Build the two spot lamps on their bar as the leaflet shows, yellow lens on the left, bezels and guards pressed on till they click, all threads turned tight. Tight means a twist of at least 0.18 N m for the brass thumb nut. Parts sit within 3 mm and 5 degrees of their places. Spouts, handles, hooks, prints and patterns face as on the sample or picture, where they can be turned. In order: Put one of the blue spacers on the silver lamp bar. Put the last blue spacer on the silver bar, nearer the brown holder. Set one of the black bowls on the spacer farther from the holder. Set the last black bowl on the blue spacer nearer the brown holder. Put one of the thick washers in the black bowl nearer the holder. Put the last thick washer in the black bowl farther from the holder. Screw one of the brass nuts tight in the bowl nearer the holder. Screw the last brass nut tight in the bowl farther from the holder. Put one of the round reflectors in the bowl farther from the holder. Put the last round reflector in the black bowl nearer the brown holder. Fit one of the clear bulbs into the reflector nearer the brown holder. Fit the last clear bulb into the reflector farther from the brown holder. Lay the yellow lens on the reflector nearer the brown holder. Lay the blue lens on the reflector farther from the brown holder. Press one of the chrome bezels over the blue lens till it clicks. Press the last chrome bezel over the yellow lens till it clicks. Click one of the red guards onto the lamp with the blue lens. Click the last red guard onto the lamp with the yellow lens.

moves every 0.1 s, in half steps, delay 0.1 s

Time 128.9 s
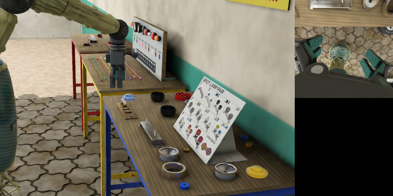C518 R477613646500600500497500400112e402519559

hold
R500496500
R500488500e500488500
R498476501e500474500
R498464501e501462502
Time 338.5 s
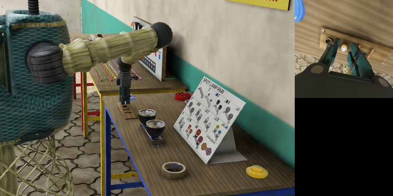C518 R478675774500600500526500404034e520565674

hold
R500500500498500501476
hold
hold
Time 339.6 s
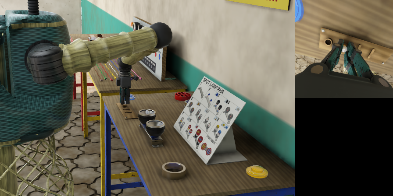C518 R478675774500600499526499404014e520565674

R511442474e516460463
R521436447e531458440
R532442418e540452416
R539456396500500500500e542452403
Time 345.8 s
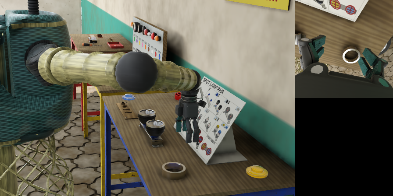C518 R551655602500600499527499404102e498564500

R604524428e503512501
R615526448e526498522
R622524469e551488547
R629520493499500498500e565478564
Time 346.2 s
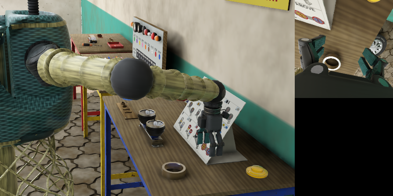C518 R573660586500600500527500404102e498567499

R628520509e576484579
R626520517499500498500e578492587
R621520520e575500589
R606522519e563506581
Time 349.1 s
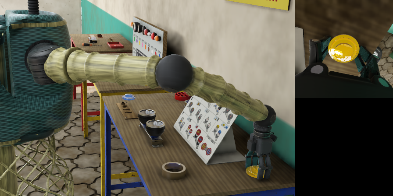C518 R620683590500600500527500404082e527571533

R484462500
R455448497
R424450494e452472435
R399458494e444484424
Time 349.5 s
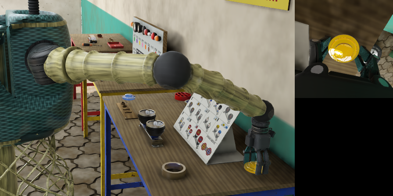C518 R615677589500600500527500404082e524567529

R383472492
R376480491501500502500
R377482493e432510423
R377482493
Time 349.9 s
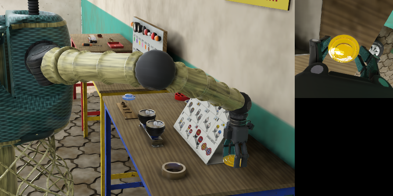C518 R592670588501600500526500404082e510564512

R377482493
R377482502
R378480515
R383478533
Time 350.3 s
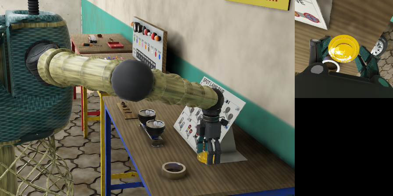C518 R566666587501600500527500404082e495569497

R388476550e478514480
R402476570
R414478584501500502500
R433476601
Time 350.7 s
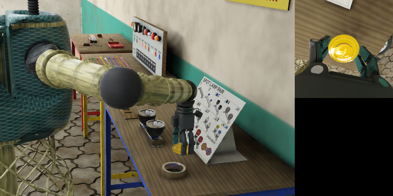C518 R543662597501600500527500404082e490571493

R445476611
R457476616e584444590
R463478619e584448602
R467480621e583448612
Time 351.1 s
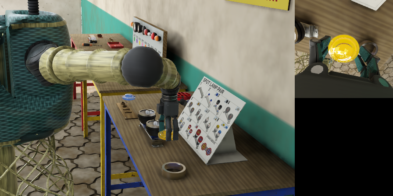C518 R531656619501600499526499404082e505559508

R467480621e576450620
R467478621e568454622
R467478621e560458625
R468478620e553466624
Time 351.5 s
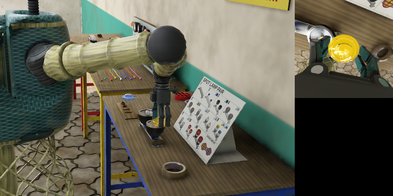C518 R524652644501600499526499404082e522548533

R468478620e545470626
R468478620e539476627
R468480620e531476627
R467490619e527486627
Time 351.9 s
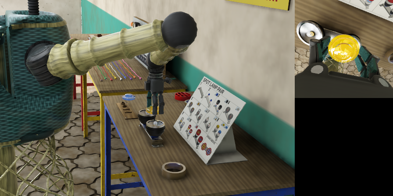C518 R518647669501600499526499404082e532541560

R470502611e522496618
R477524586503500501500
R483542560
R491544530
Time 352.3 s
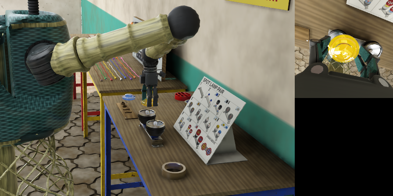C518 R512648692501600499526499403082e537540585

R497534511501500502500
R499518503
hold
hold
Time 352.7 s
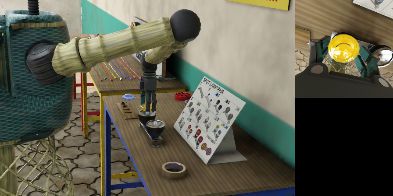C518 R511656695500600500526500403082e539543591

hold
R496506500
R493514499e504512503
R493518499
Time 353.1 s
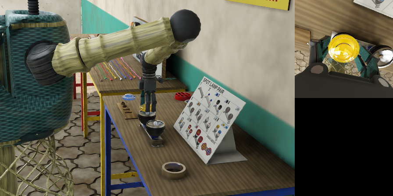C518 R511657695500600500526500403082e539543592

R497516499
R498512501
R498508501
R498504501
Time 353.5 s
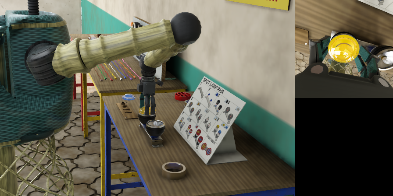C518 R510660695500600500526500404082e540545593

hold
hold
R500500500502500499511
hold
R500500500500500500500
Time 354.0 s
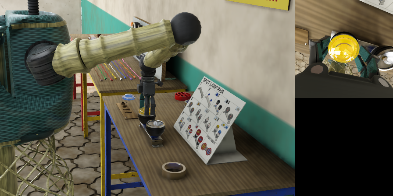C518 R510660695500600500526500404084e540546593

hold
R498498501
R498482501
R500466500e495484487
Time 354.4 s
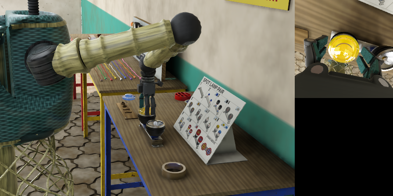C518 R510660695500600500526500404093e540546593

R500450500e493478483
R499446498e490474483
R500454500e490476487
R498470501e493486492
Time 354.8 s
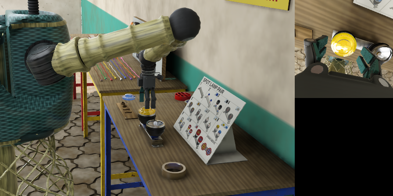C518 R510651695500600500526500404093e538541590

R500486500
hold
hold
hold
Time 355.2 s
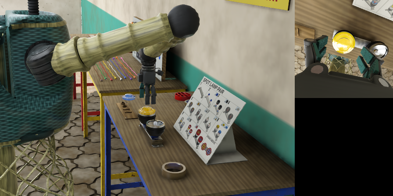C518 R510647695500600500526500404093e537539588

Re493482508
R498500501e480448522
Re471426534
R497498502e465422540
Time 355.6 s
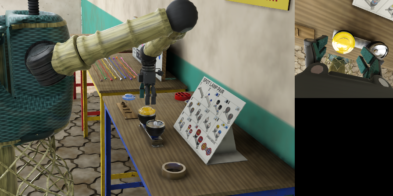C518 R510647695500600500526500403093e535534591

Re462424542
Re458426544
Re456428545
R497500499498500501500e454432549
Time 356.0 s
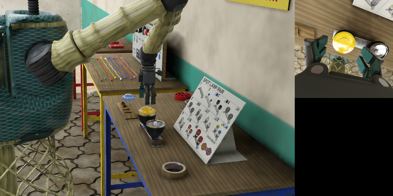C518 R510647695500600500526500403093e527517599

Re453436551
R498500501e450440550
Re450444550
Re450450550
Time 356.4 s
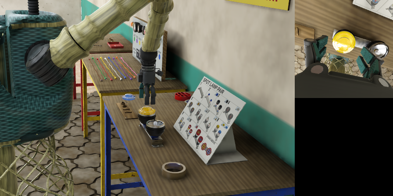C518 R510647695500600500526500403093e517503610

Re450454550
Re450460550
Re451464548
R499500498e467476535
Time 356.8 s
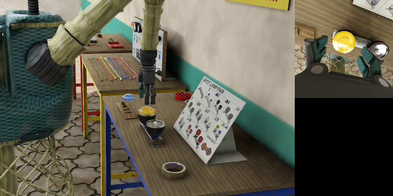C518 R510647695500600500526500403093e507494621

Re485490515
hold
hold
hold
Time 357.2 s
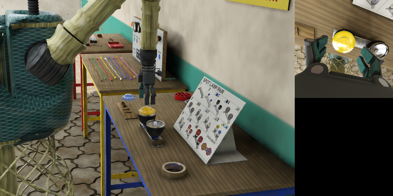C518 R510647695500600500526500403093e502490626

hold
B500500505
B500500518
R499500503 B500500535
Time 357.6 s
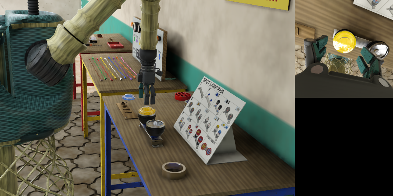C518 R509646696500600500527500404093e502490626

B500500550
R497500506 B500500561
B500500567
R498500501500498500500 B500500567
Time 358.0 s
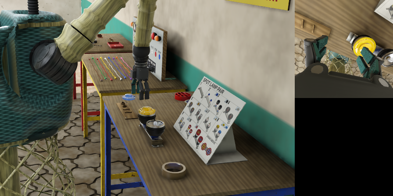C518 R499647717500600500542500409093e504491643

B500500561
B500500551
B500500537
R501498497 B500500520
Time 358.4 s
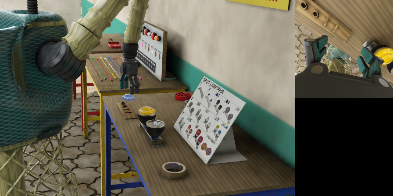C518 R486647735500600500556500417093e502491666

R503498496
R503500496500502500500
hold
hold
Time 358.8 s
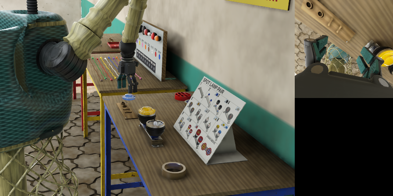C518 R484647738500600500558500419093e501491670

R499498503500500500509
R499494514
R499490530
R498500558500506500500
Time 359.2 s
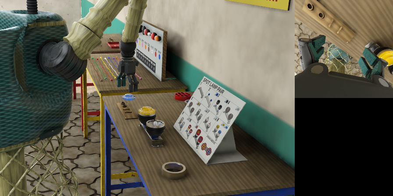C518 R484646740500600500558500419102e501491670

R498514583500510500500
R499526601500514500500e495546569
R498532608500516500500e494556576
R498534611500516500500e488558578
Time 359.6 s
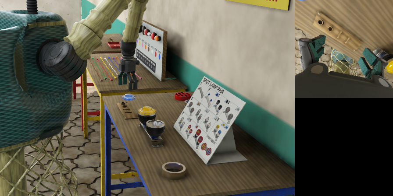C518 R483649758500600500551499414102e500497681

R498532611502516499500e485560577
R496532612502516499500
R498534611502516499500
R499536613502514499500
